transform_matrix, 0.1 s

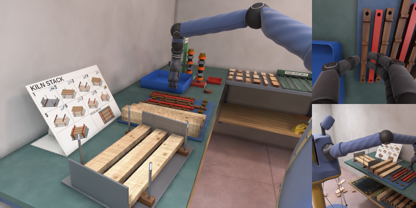R 910 -539 948, 0 0 -100, -28 96 0, 22, tips 0 -23 177, 15 21 178, -15 22 178. Base. Camera 193 617 1372, 55 -74 -39, -79 -61 5
matrix: -0.960 -0.280 -0.001 0.910 -0.280 0.960 0.003 -0.539 0.000 0.003 -1.000 0.948; gripper: 0.022; thumb: 0.000 -0.023 0.177; index: 0.015 0.021 0.178; middle: -0.015 0.022 0.178
base: 0.000 0.000 0.000

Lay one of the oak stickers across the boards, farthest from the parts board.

matrix: -0.960 -0.280 -0.001 0.910 -0.280 0.960 0.003 -0.538 0.001 0.003 -1.000 0.929; middle: -0.015 0.021 0.178
